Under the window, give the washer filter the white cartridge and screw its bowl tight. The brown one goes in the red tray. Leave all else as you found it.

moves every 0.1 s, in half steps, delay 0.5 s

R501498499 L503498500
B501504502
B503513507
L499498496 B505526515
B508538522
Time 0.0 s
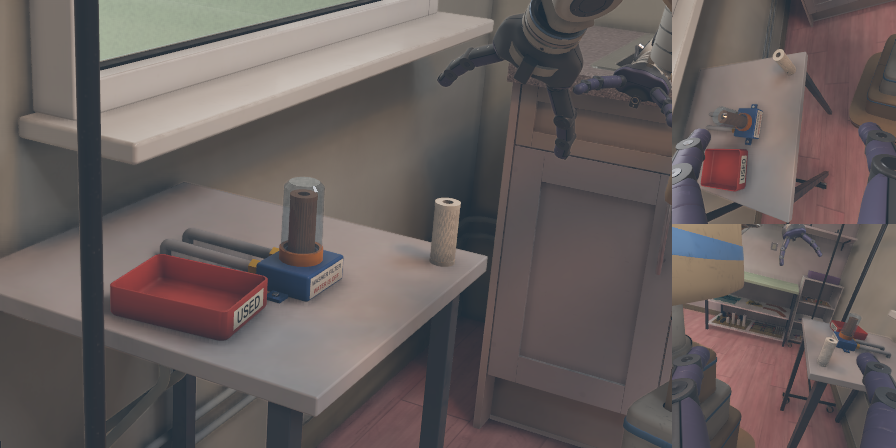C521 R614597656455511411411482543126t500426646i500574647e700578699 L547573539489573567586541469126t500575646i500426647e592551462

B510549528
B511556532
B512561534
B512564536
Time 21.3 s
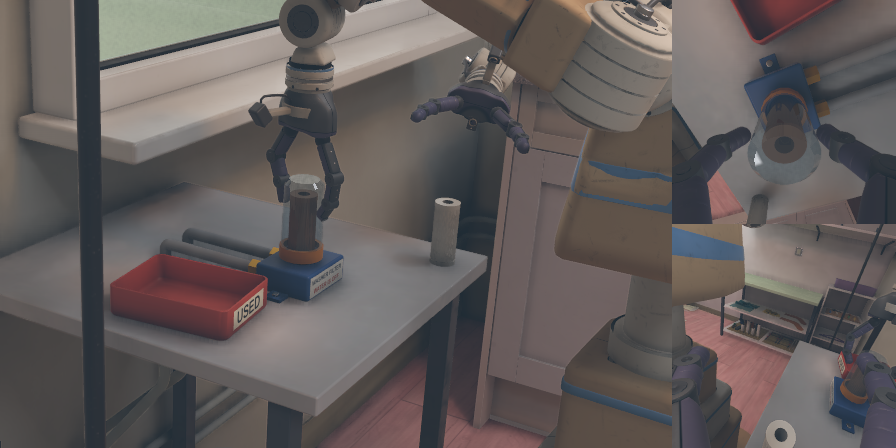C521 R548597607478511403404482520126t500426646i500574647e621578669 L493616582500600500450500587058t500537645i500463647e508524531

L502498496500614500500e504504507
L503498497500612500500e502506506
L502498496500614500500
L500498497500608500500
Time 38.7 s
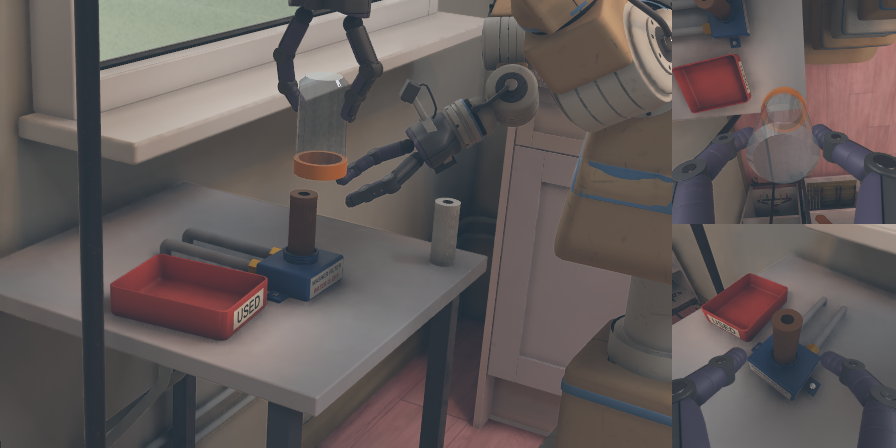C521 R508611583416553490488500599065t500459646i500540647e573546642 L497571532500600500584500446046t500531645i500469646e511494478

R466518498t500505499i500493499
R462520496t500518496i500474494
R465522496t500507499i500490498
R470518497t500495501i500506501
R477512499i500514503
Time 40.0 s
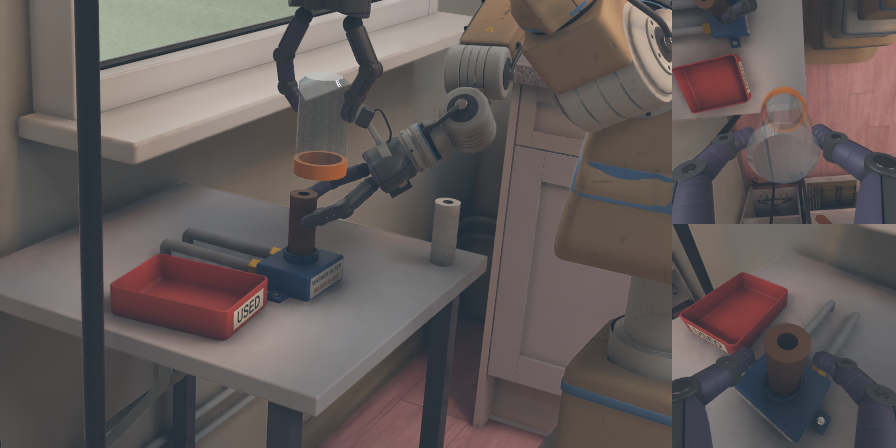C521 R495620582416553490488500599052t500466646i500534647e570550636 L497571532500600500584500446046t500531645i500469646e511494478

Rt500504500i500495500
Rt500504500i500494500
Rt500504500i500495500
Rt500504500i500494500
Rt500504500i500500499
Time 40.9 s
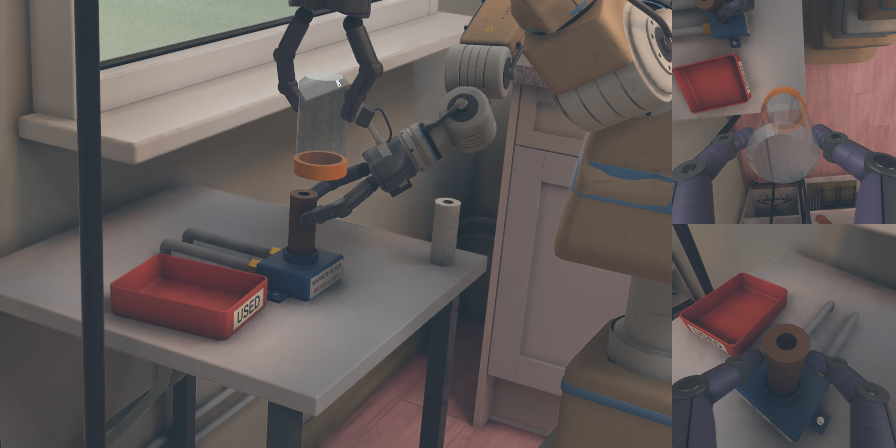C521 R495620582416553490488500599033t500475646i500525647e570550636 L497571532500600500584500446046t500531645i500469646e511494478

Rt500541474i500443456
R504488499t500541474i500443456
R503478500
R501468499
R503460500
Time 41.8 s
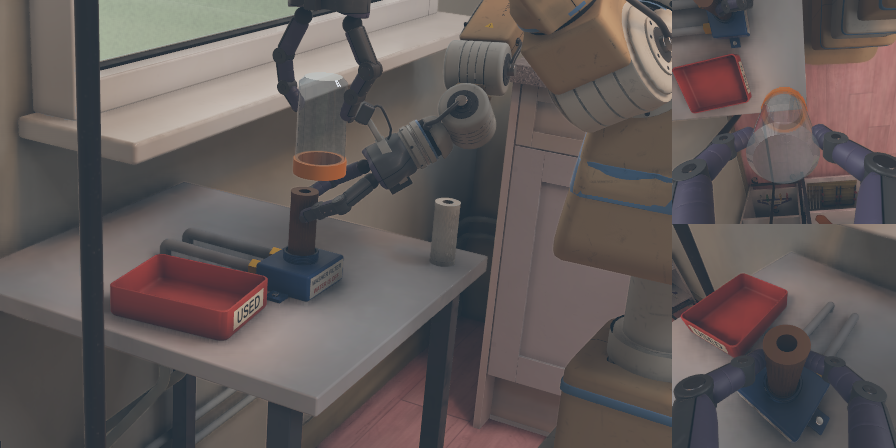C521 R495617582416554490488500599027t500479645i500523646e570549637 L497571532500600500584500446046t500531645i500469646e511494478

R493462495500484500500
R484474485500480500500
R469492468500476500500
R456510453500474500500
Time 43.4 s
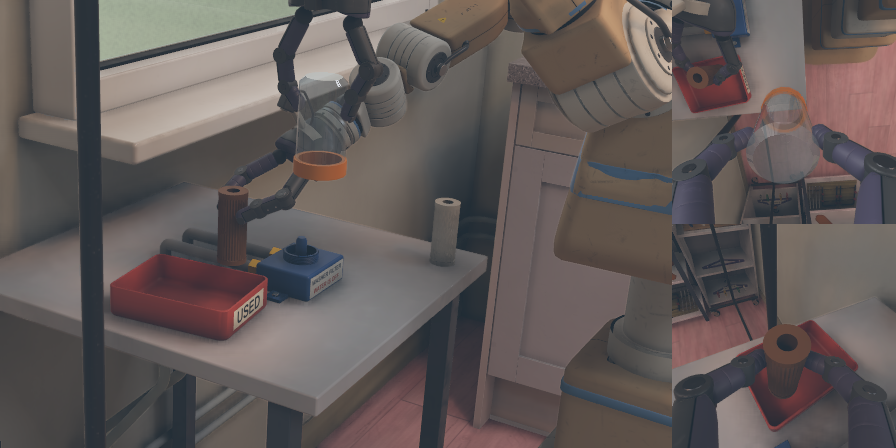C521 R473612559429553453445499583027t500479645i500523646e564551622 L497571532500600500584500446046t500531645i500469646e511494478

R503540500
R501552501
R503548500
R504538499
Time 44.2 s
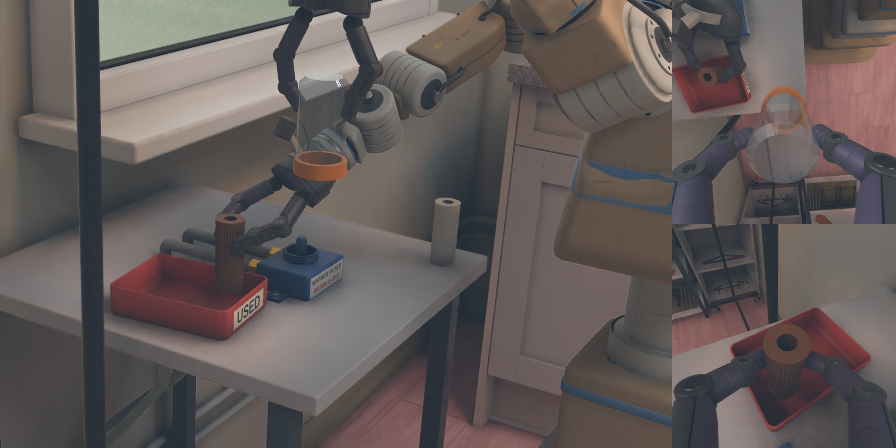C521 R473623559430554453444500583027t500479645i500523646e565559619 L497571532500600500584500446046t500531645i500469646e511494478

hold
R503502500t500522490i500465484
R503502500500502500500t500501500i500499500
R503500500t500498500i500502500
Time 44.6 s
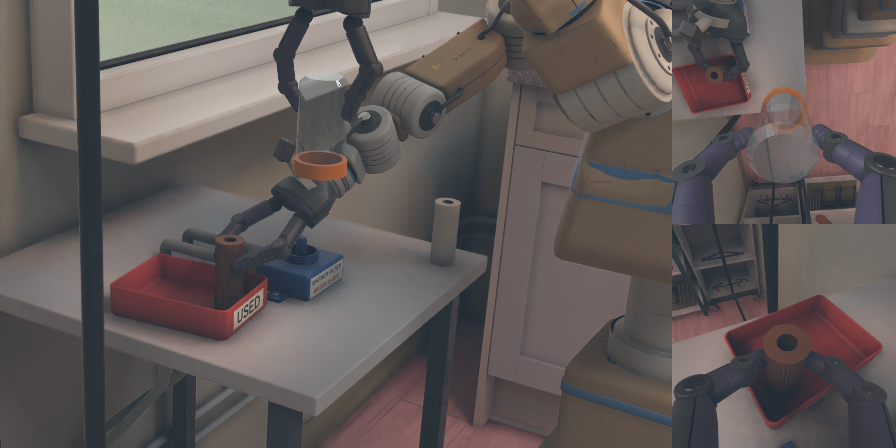C521 R473628559430553453444500583027t500479645i500523646e565563618 L497571532500600500584500446046t500531645i500469646e511494478

R503498500501502499500t500497500i500503500
R505488503t500490500i500509500
R510472505t500480501i500518500
R518450508t500485501i500514500
R525434513i500508500
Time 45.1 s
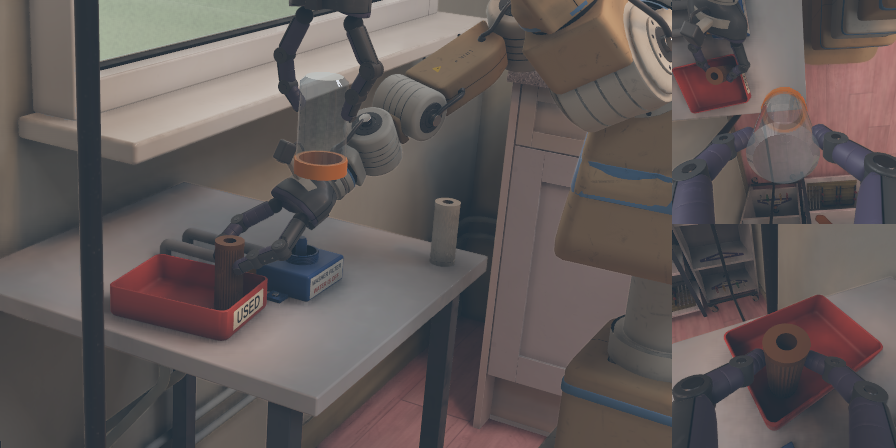C521 R473628559429553454445500584033t500476645i500526646e565563617 L497571532500600500584500446046t500531645i500469646e511494478

R533436519499498499500i500502500
R541450525500500497500
R557470538502504496500
R575486549502506493500
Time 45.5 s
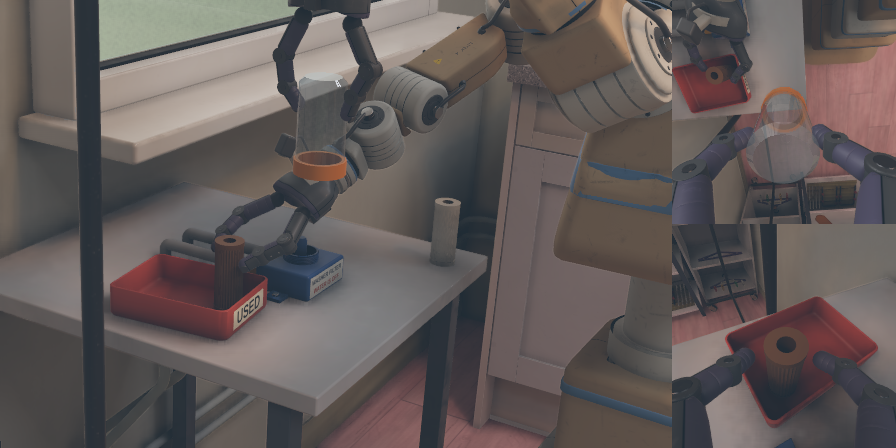C521 R474623560429554454446499584063t500460646i500539647e565558621 L497571532500600500584500446046t500531645i500469646e511494478

R583496555503508492500
R589500558503508492500
R589502558503508492500
R591504558505508490500
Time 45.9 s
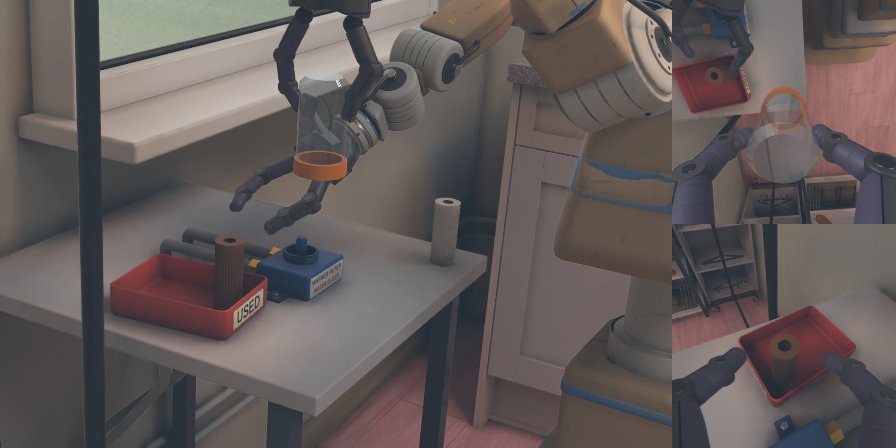C521 R483613565429555456447500585066t500458646i500541647e568548632 L497571532500600500584500446046t500531645i500469646e511494478

R591504558505508490500
R593502560505510490500e548476548
R590502559503510492500e550478544
R589502558503508492500
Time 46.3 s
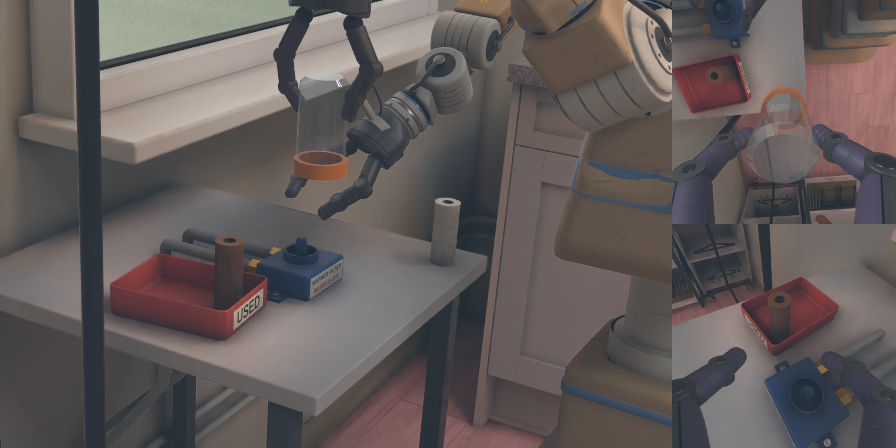C521 R502613579430560462452501588066t500458646i500541647e576542646 L497571532500600500584500446046t500531645i500469646e511494478

R590504559505508490500
R590504559505510490500
R582504553503510492500e576512547
R575504549503508492500e575520543
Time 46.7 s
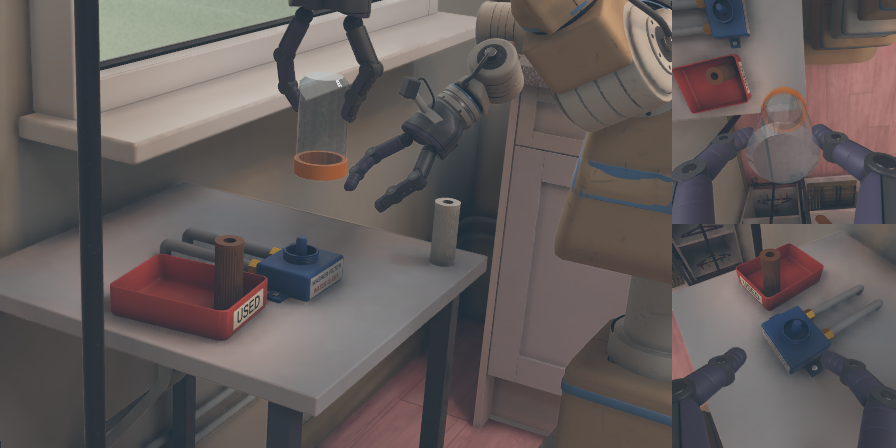C521 R519614590431565468458500591066t500458646i500541647e586537657 L497571532500600500584500446046t500531645i500469646e511494478

R555502535e558514529
R534500521502502496500e537512518
R516500510
hold
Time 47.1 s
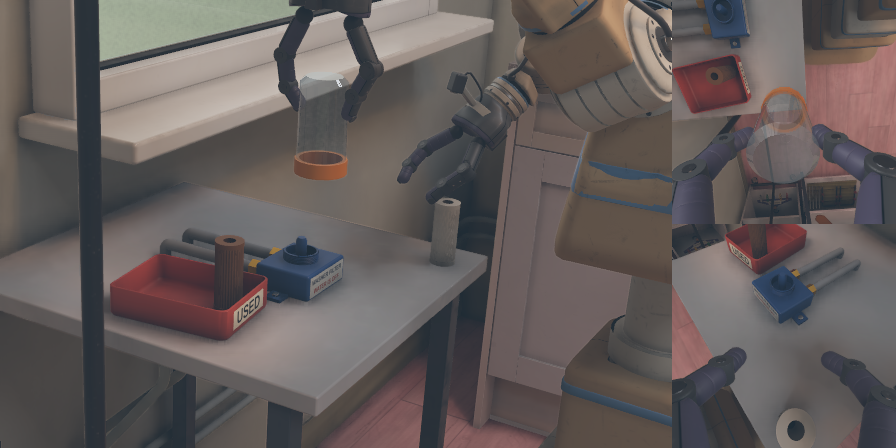C521 R537615602433569474464500593066t500458646i500541647e601536667 L497571532500600500584500446046t500531645i500469646e511494478

hold
hold
hold
hold
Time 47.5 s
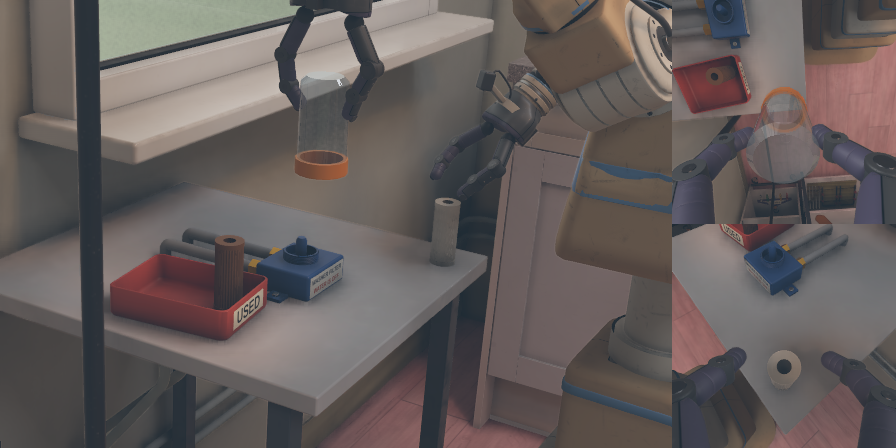C521 R545615608435572476466500594066t500458646i500541647e611539672 L498571532500600500584500446046t500531645i500469646e511494478

R500498500
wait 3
R500506497t500505500i500495500
R502516496
R502528496t500505500i500495500
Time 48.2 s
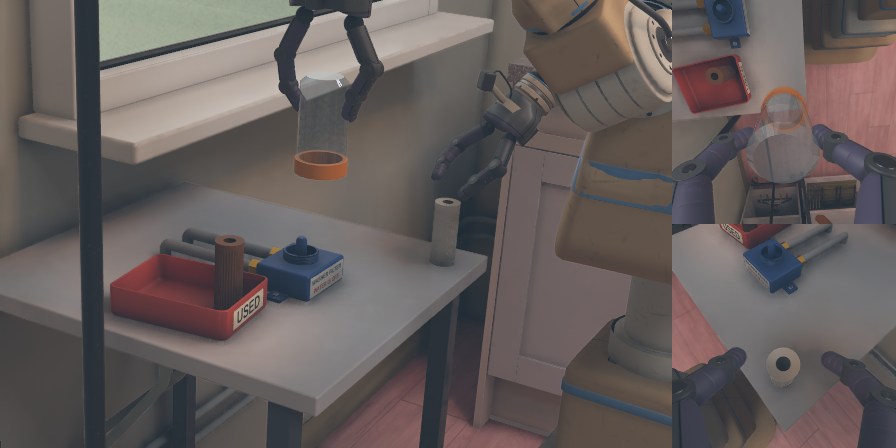C521 R544615608435572476466500594066t500458646i500541647e611539672 L498571532500600500584500446046t500531645i500469646e511494478

R502534496t500501500i500498500
R501538499t500512498i500483497
R503538497t500501500i500498500e499532501
R502532493t500513498i500482496e474500491
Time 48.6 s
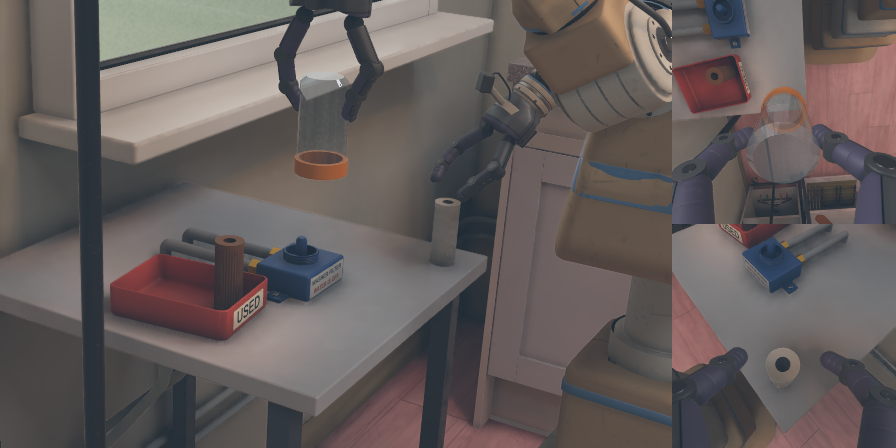C521 R544617608435572476466500594060t500462646i500538647e610541672 L498571532500600500584500446046t500531645i500469646e511494478

R500522497t500496501i500506501e454464482
R500508503e465464485
R503500503
hold
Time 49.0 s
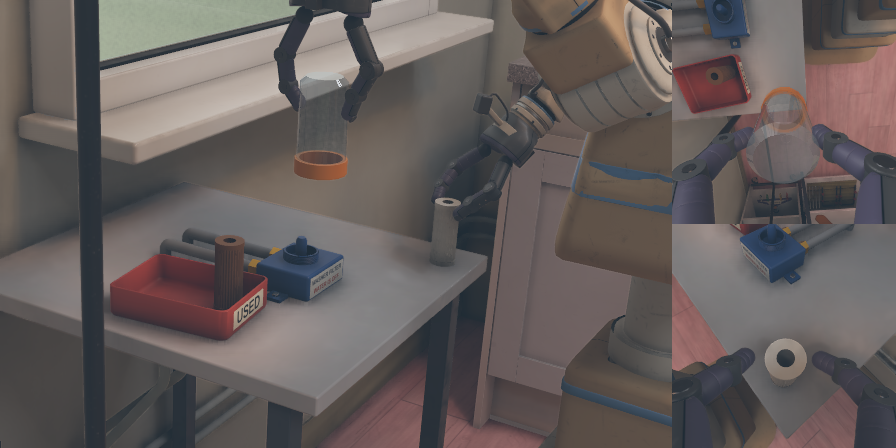C521 R544625608435572476466500594042t500470645i500528646e610549672 L498571532500600500584500446046t500531645i500469646e511494478

hold
R503498497t500505500i500495500
R503498495i500495500
Rt500505500i500495500
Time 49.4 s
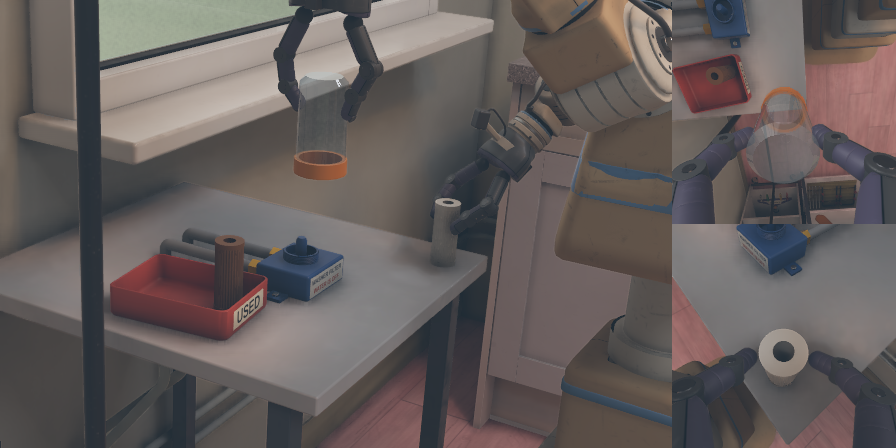C521 R544629608435572476466500594049t500466646i500532646e604544670 L497571532500600500584500446046t500531645i500469646e511494478

Rt500506500i500495500
R503498497t500506500i500495500
Rt500506500i500495500
Rt500506500i500495500
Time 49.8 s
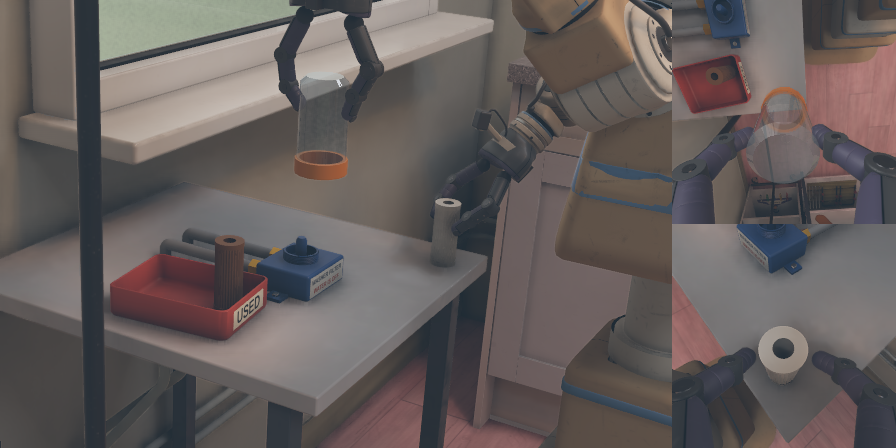C521 R544629607435572476466500594044t500469646i500530647e604544670 L498571532500600500584500446046t500531645i500469646e511494478

R501496499t500508498i500488497
R501486499500502500500t500525489i500464483
R501472499t500538477i500447463
R501452499500504500500t500541473i500444456e503462497
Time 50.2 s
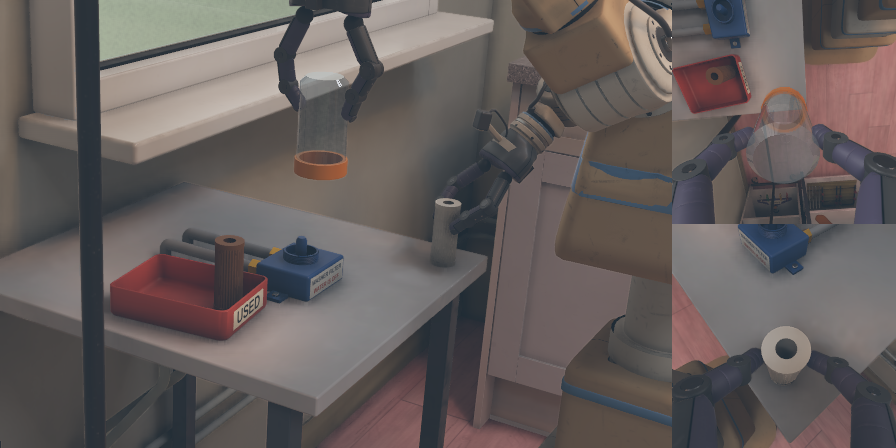C521 R545629607435572476466500594033t500476647i500526647e604544670 L498571532500600500584500446046t500531645i500469646e511494478

R500436497500506500500t500541473i500443456e504454496
R495432497501506499500t500540474e496450490
R486440493501506499500e483448481
R475448487500508500500e465452470
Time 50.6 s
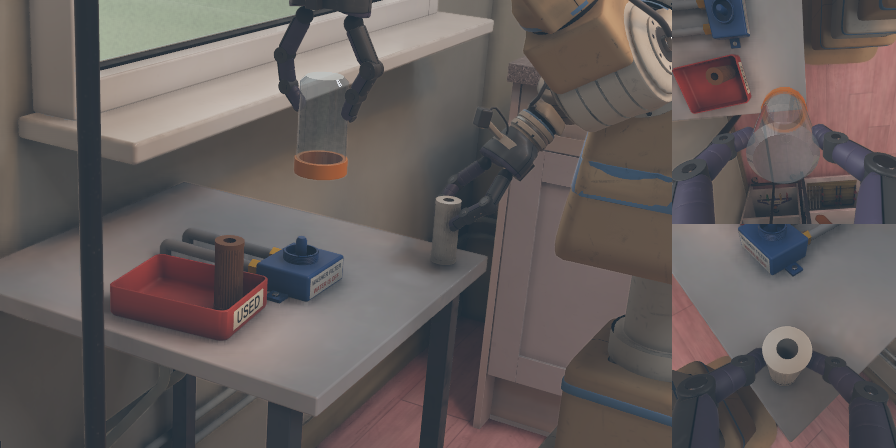C521 R545626607434572477467500594028t500479645i500524646e604542669 L498571532500600500584500446046t500531645i500469646e511494478

R466456479500508500500
R451470471500508500500
R437480465500508500500
R426490461501508501500
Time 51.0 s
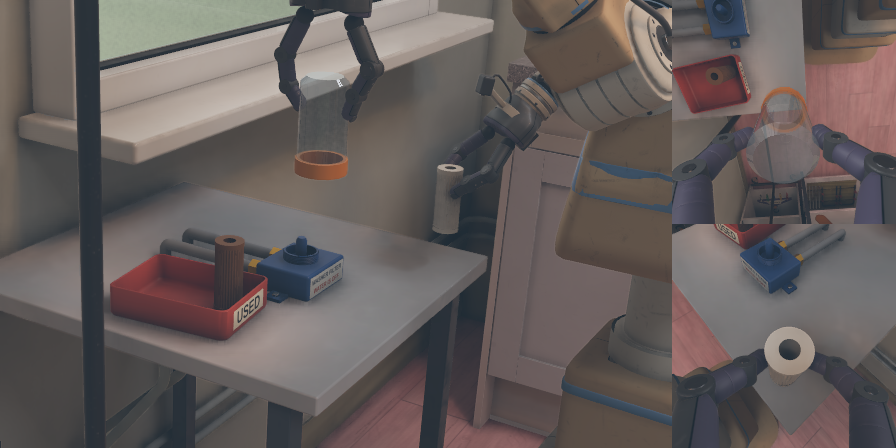C521 R543614606434572479470500596027t500481645i500524646e603532667 L498571532500600500584500446046t500531645i500469646e511494478

R422498460501508501500
R418502458500508500500
R419502457500508500500
R419500457500508500500e449510433
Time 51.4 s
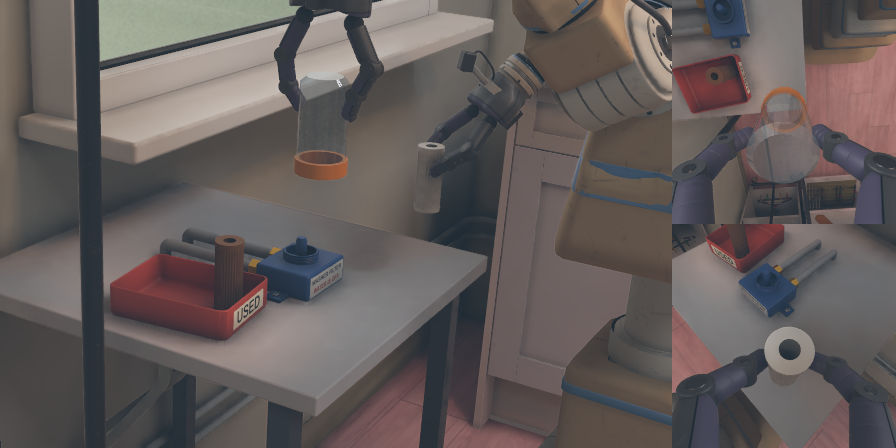C521 R531607600433572484477500597027t500481645i500524646e592522657 L497571532500600500584500446046t500531645i500469646e511494478

R422500460499508501500e456514435
R425500460500508503500
R431500465501506501500
R452498476500504500500
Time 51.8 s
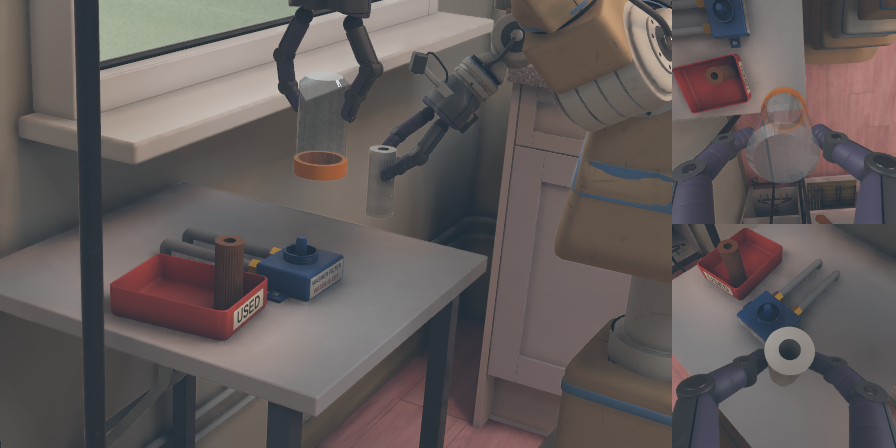C521 R513608591432573488482500598027t500481645i500524646e579523643 L497571532500600500584500446046t500531645i500469646e511494478

R472500487
R490498495
R499496499500500503500
R503496500
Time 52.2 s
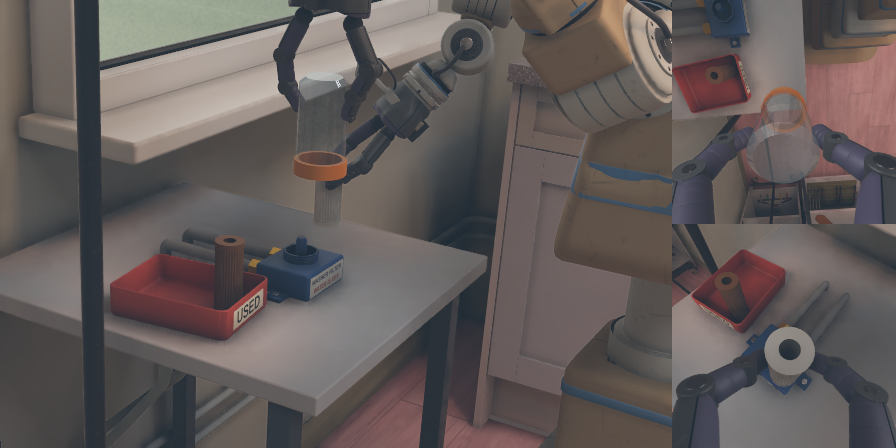C521 R497608583432573492487500599027t500481645i500524646e570526629 L497571532500600500584500446046t500531645i500469646e511494478

hold
Rt500539475i500442455
hold
hold
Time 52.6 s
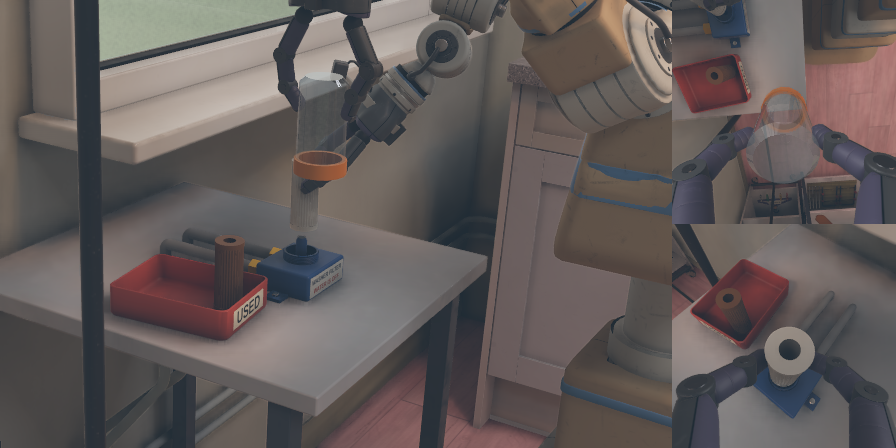C521 R494609581431572492488500599027t500481645i500524646e569527626 L497571532500600500584500446046t500531645i500469646e511494478

R504496502
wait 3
R503504500
R503512500503500500500
R503518500
R503520500
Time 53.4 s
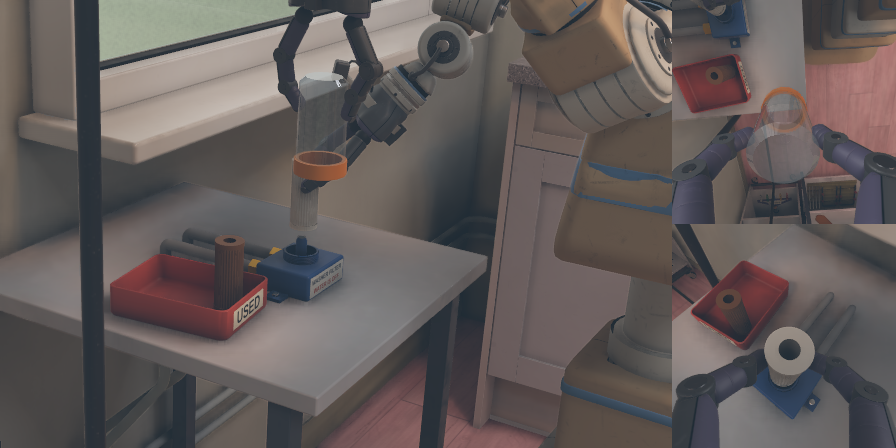C521 R494609582431572492488500599027t500481645i500524646e569527626 L497571532500600500584500446046t500531645i500469646e511494478

R504520499
R504518499
R504522502
R504526502
R504530502
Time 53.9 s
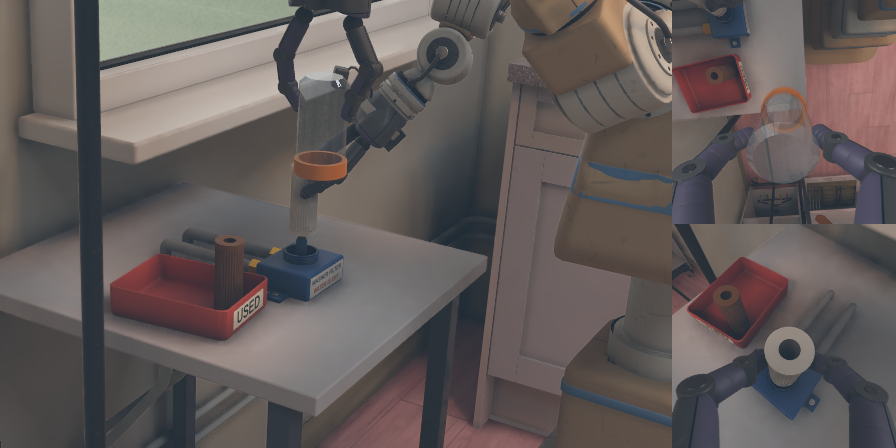C521 R494612582431572493488499599027t500481645i500524646e568530625 L497571532500600500584500446046t500531645i500469646e511494478

R503530500
R504528499
R506524500e496528504
R506518500
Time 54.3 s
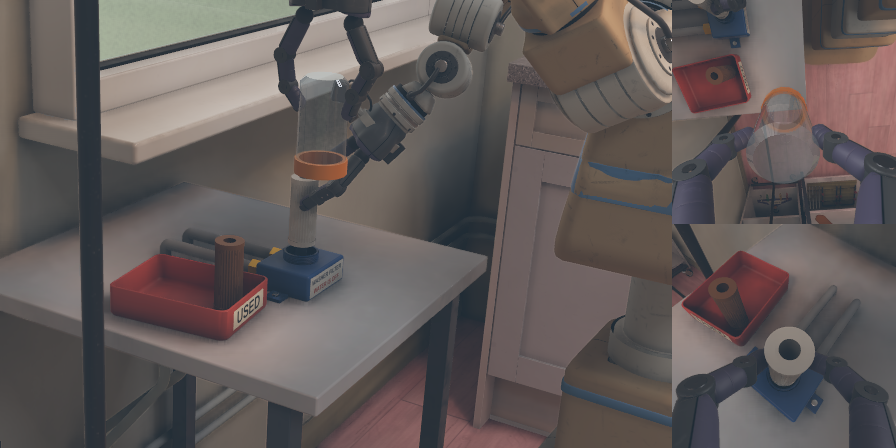C521 R494616582431572493488499599027t500481645i500524646e567533625 L498571532500600500584500446046t500531645i500469646e511494478

hold
Rt500540474i500443457
hold
Rt500532483i500452472
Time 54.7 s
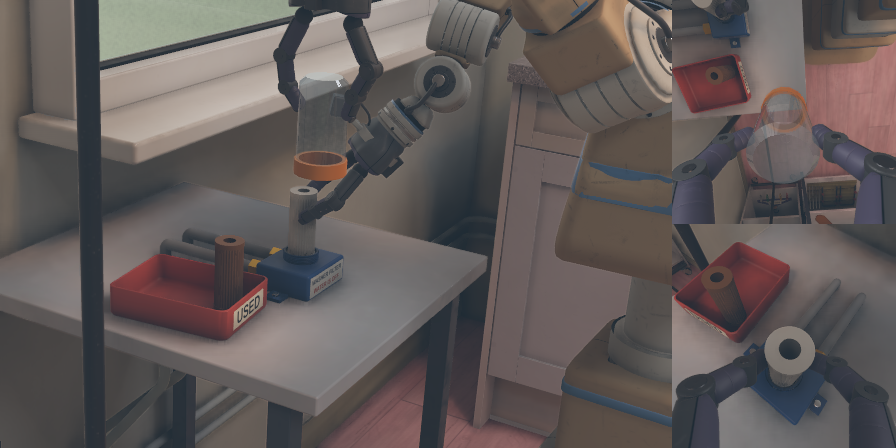C521 R494620581431572493488498599027t500481645i500524646e566536625 L497571532500600500584500446046t500531645i500469646e511494478

R504506502t500512496i500481494
R504502502t500499500i500500501
R504500502t500497500i500502500
R505496503t500495500i500504500 L504498502
R513486502500502500500t500481500i500516499 L505500512
R523476501500504500500t500478501i500515500 L504506526
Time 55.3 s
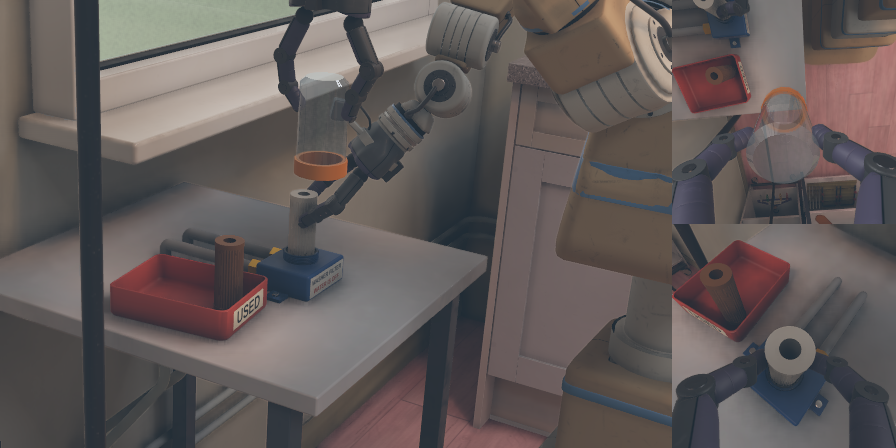C521 R494620581430571493488498599028t500481645i500525646e566537625 L497571532500600500584500446046t500531645i500469646e511494478

R540460502499506501500t500486501i500510500 L501514550
R552448507499508501500t500496500i500503500 L498522571
R564444518500510500500t500501500 L498526582
R569452530500510500500 L498526582
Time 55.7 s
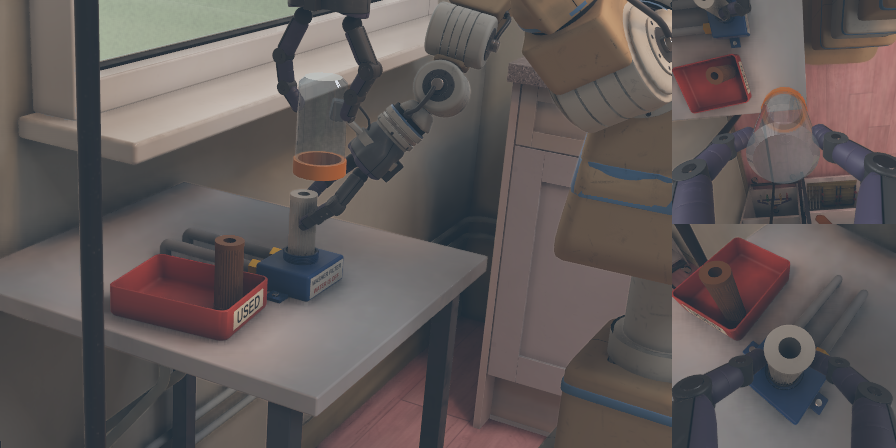C521 R495620582431572493488499599037t500475645i500529647e567536626 L497572532500600500584500446046t500531645i500469646e511494479

R575466546500512500500 L498528585
R577478560499512499500 L498528585
R578482564500512497500 L496528586
R569486559501510499500 L498526585
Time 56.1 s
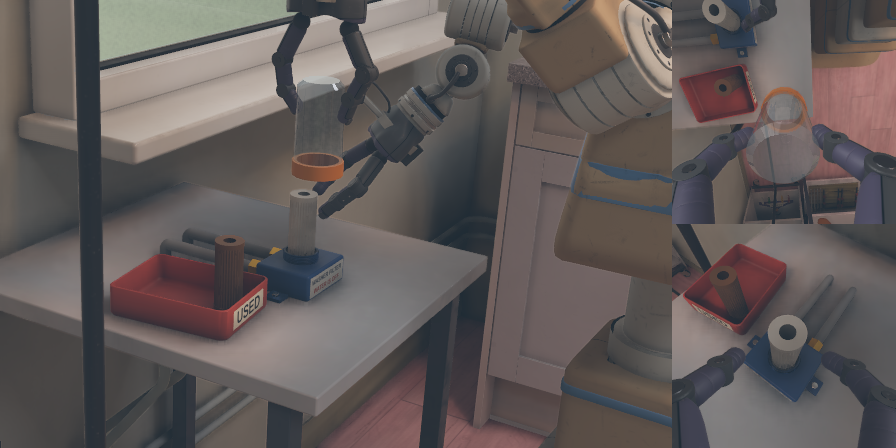C521 R503612583430572495493499600067t500458646i500541647e569528629 L497576544500600500584500446046t500531645i500469646e509496493

R551490543500508500500 L498526582
R534492526500506500500 L498526576
R519496513 L498518558
Re503494500 L498510537e514534546
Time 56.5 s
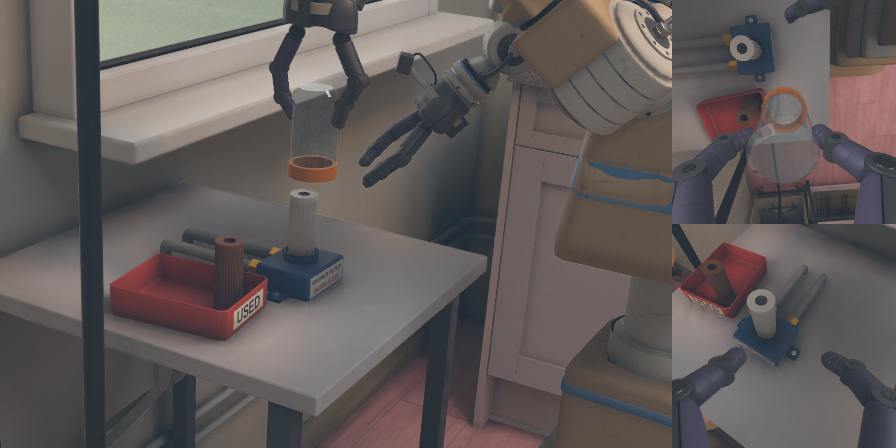C521 R518606594430572500501500600066t500459646i500541647e576520636 L495582562501600500584499446046t500531645i500469646e510502511

L499502514e506522524
Le501512510
L502498496
hold
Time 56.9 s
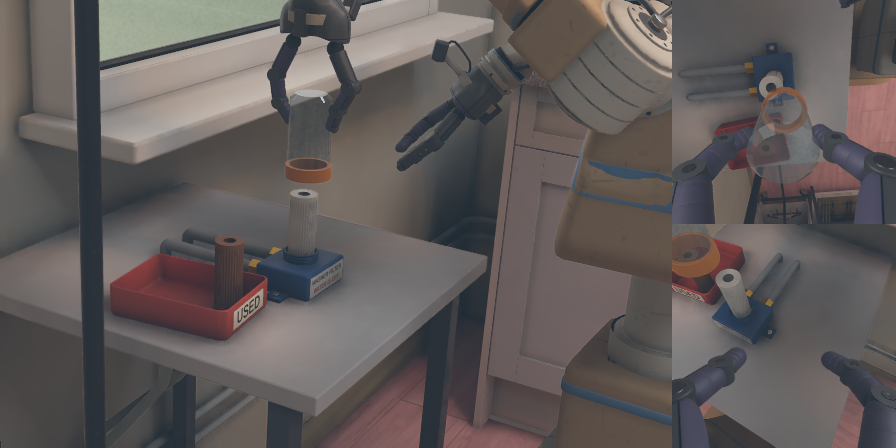C521 R528604602430572503505500600066t500459646i500541647e579518640 L494588579501600500584499446046t500531645i500469646e515509528

hold
hold
R502498496 L502498496
R500498494
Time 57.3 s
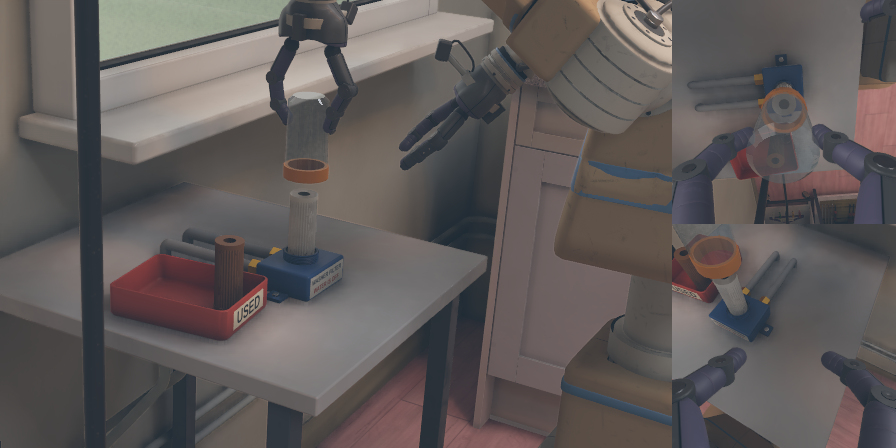C521 R528604602431572504506500600066t500459646i500541647e579517639 L494589582500600500584500446046t500531645i500469646e515512530

L502498496
L502498496
hold
hold
L503510497
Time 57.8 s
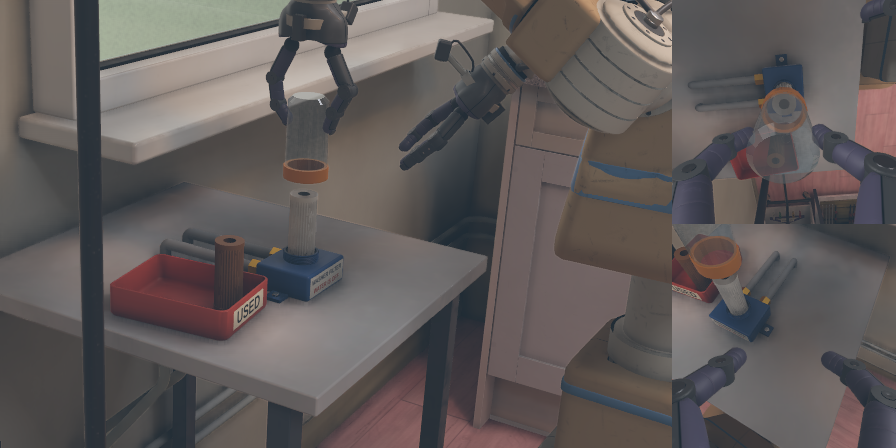C521 R528604602431572504506500600066t500459646i500541647e579517639 L494589582500600500584500446046t500531645i500469646e515511530

L504524496
L504540496
L503550497
L500558497
L500560497
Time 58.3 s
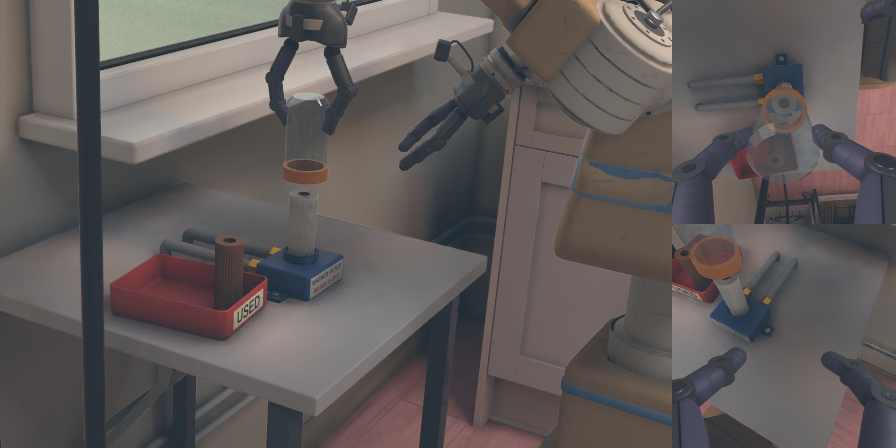C521 R528604602431572504506500600066t500459646i500541647e579517639 L493589582500600500584500446046t500531645i500469646e515512530

L503558497
L504552499
L503538497
L503524497
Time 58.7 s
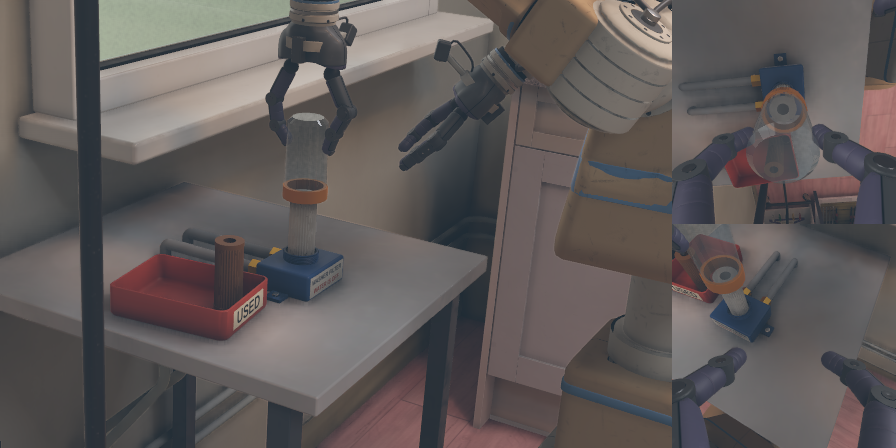C521 R528604602431572504506500600066t500459646i500541647e579517639 L494599582500600500584500446046t500531645i500469646e511518530

L501516499
L501514499500502500500
L503506497500510500500
L502500496500522500500
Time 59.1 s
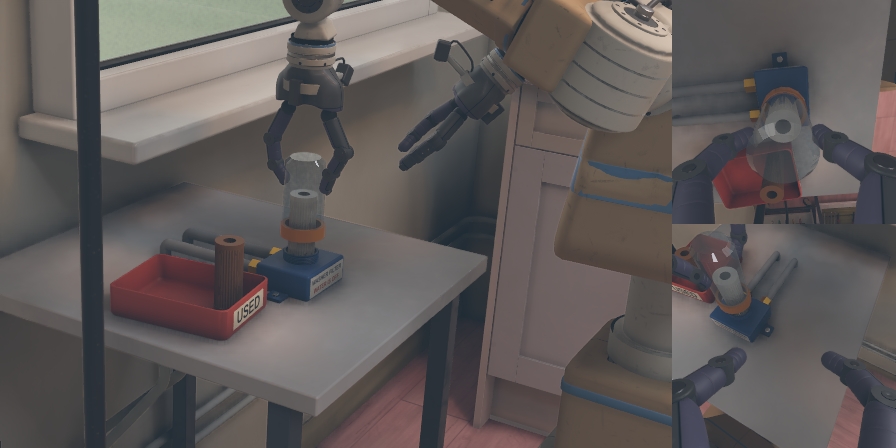C521 R527604602431572504506500600066t500459646i500541647e579517639 L494611582500600500584500446046t500531645i500469646e508525530

L502500496500542500500e498512504
L502500496500564500500
L502500496500586500500
L500500497499602501500
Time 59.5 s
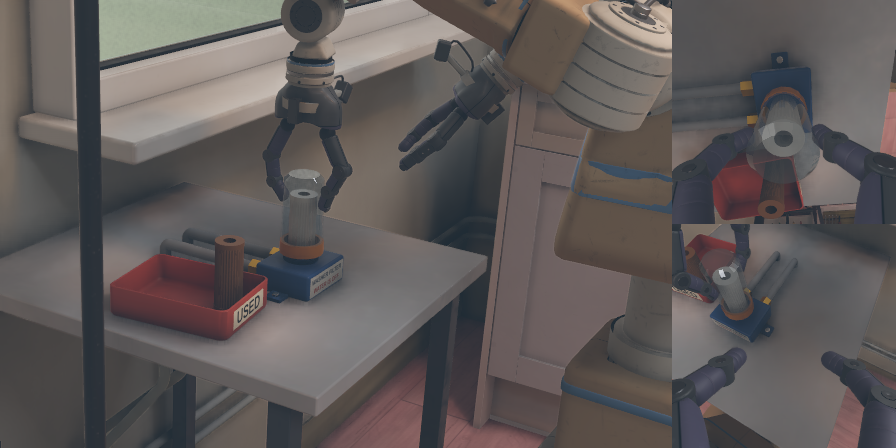C521 R528604602431572504506500600066t500459646i500541647e579517639 L494615582500600500584500445046t500531645i500469646e507526531

L500500497499612501500
L500500497500612500500
L500500497500612500500e505496503
L500500497499612501500e503504503
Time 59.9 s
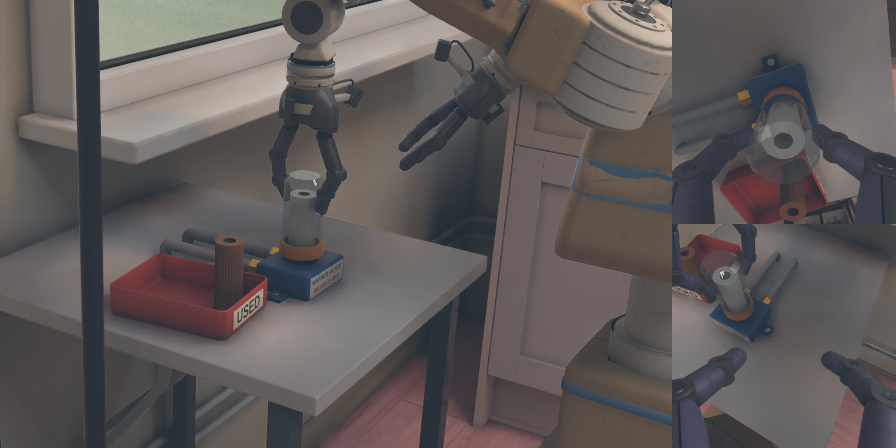C521 R528604602431572504506500600066t500459646i500541647e579517639 L494615582500600501559501420046t500531645i500469646e507526530

L500498497499614501500t500456477i500560460e504506507
L501498499499614501500e502506506
L501498499500612500500
L501498499500610500500e502506506
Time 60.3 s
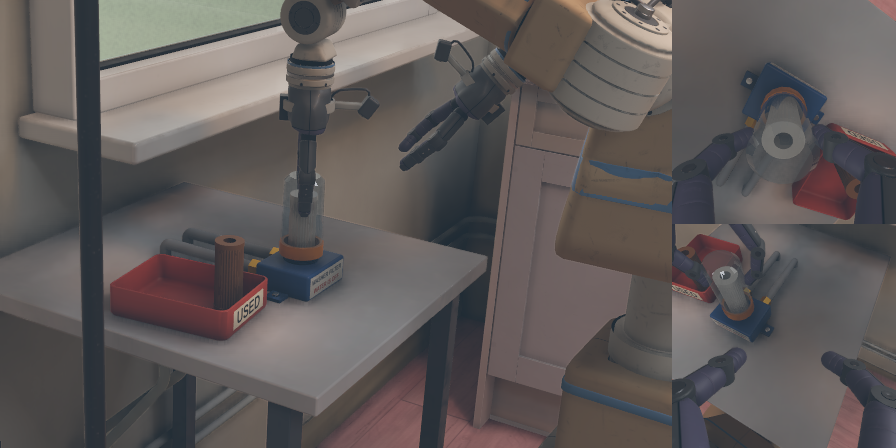C521 R528604602431572504506500600066t500459646i500541647e579517639 L494615582500600501485501401046t500531645i500469646e509523531

L501498499499612501500
L501498499500614503500e501506504
L501498499501612501500e498510504
L501498499500612500500
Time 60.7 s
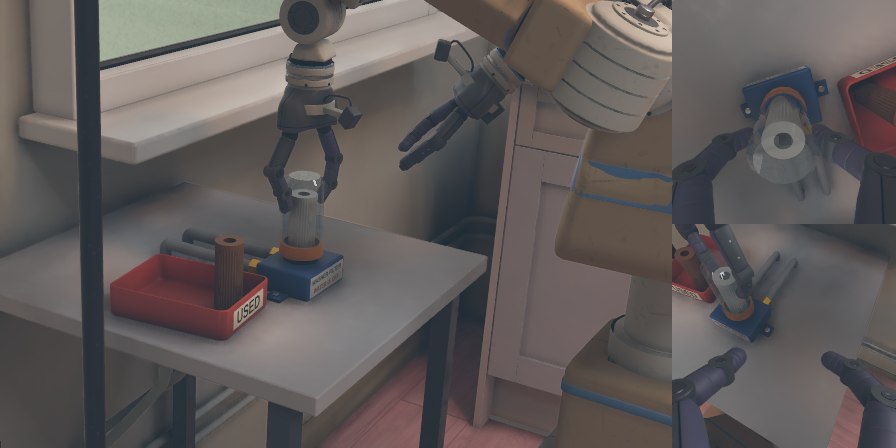C521 R527604602431572504506500600066t500459646i500541647e579517639 L493615582500600500412501452046t500531645i500469646e509523531

L503498497500610503500e504500504
L503498497500612503500e500506503
L503498497501612501500e498508504
L503498497500612500500e500506503
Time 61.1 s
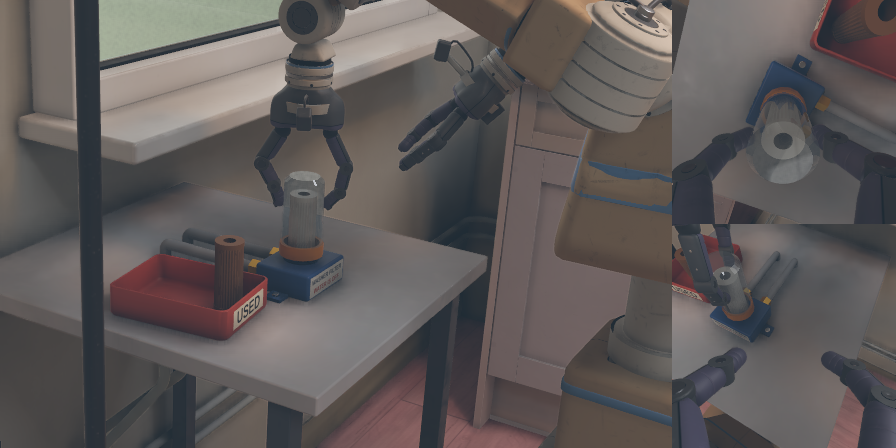C521 R528604602431572504506500600066t500459646i500541647e579517639 L493615582500600500402500522046t500531645i500469646e509524531

L503498497500612500500
L503496497501610501500e503498503
L503496497501612501500e500500500
L503496497500612500500e499506501
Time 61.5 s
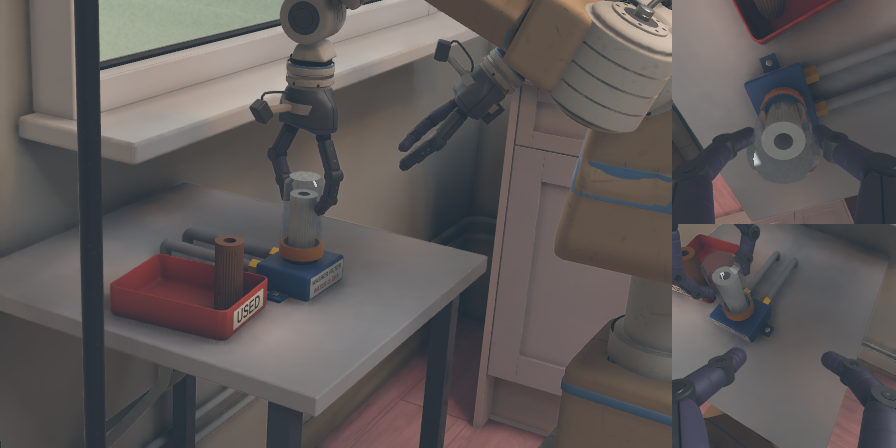C521 R528604602431572504506500600066t500459646i500541647e579517639 L493615582500600500448500586046t500531645i500469646e509524532

L503496497500612500500e500506503
L503496497500610500500
L503496497501612499500
L502496496500608500500
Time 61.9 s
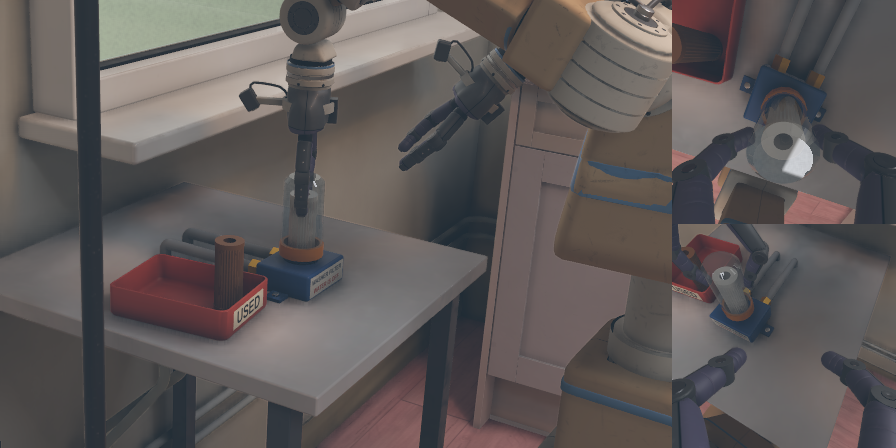C521 R528604602431572504506500600066t500459646i500541647e579517639 L494616582500600500536500593046t500531645i500469646e509523532

L502496496500590500500
L502496496500570500500
L502496496501538499500
L503496497501514499500
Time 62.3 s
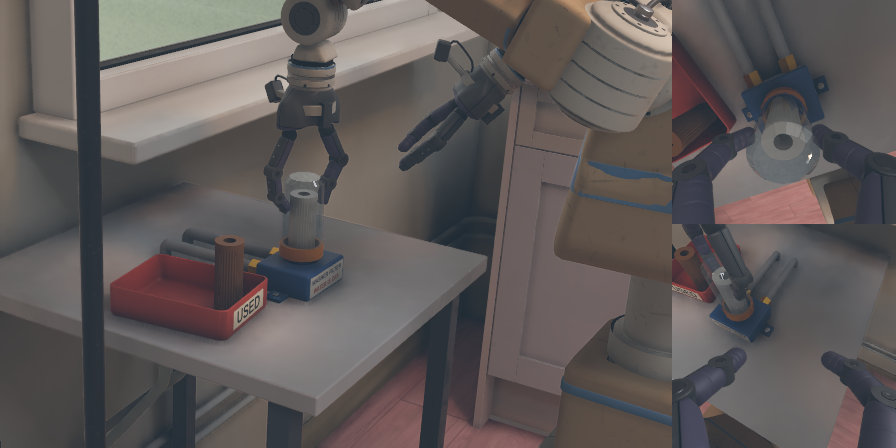C521 R528604602431572504506500600066t500459646i500541647e579517639 L494616582500600500593500538046t500531645i500469646e510522532

L503496497500502500500
hold
Lt500465485i500550474
Lt500487497i500520495
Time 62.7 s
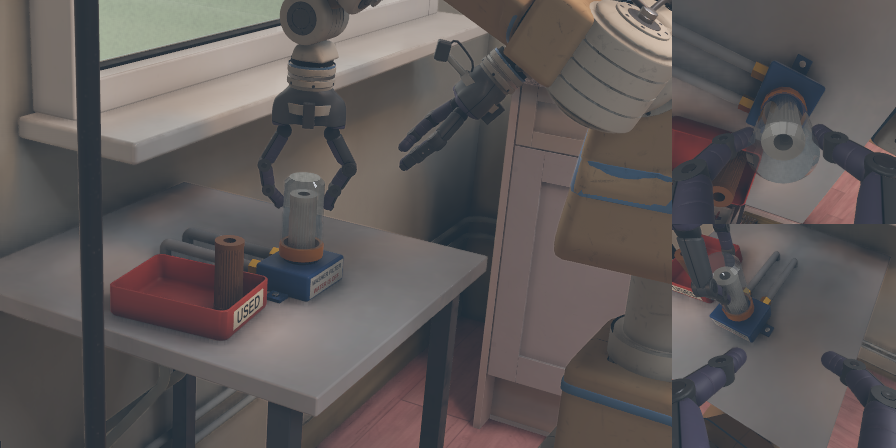C521 R528604602431572504506500600066t500459646i500541647e579517639 L494616582500600500599500488046t500531645i500469646e512519532

L502496496500498500500t500501500i500499500
L500496497500494500500t500503500i500498500
L500496497500486500500t500504500i500497500
L501498499500470500500t500503500
